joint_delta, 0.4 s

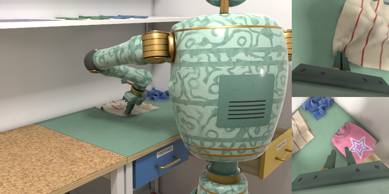R joints 83 31 -78 109 83 -103 98, 546 -87 965, 50 8 -86, 17 -99 0, 29. L joints 81 46 -100 102 70 -92 133, 537 292 823, 38 30 -87, 61 -79 0, 2. Torso joints 306. Base. Camera -1122 465 1312, 96 -15 -24, -15 -99 0

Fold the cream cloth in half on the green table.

R498500499499498501499500 L496552473609484463573502 T501 B500500500
